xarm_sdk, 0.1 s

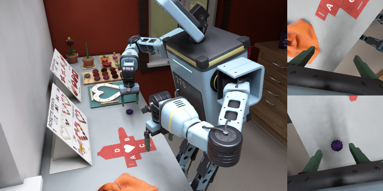R 293 -304 86, 0 0 -100, 99 -14 0, 76. L 332 181 164, 0 0 -100, -98 -18 0, 110. Base. Camera 702 913 860, -33 -81 -49, -92 39 -2
right.set_servo_cartesian([293.3, -303.6, 85.8, -179.9, 0.3, 81.8])
right.set_gripper_position(587)
left.set_servo_cartesian([332.4, 180.9, 163.6, -179.9, -0.3, -79.7])
left.set_gripper_position(850)
base.move(0.0, 0.0, 0.0)

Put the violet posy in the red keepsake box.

right.set_servo_cartesian([287.8, -321.8, 61.8, -179.9, 0.4, 81.8])
left.set_servo_cartesian([332.5, 180.8, 163.5, -179.9, -0.3, -79.7])
base.move(-0.2, 0.0, 0.0)
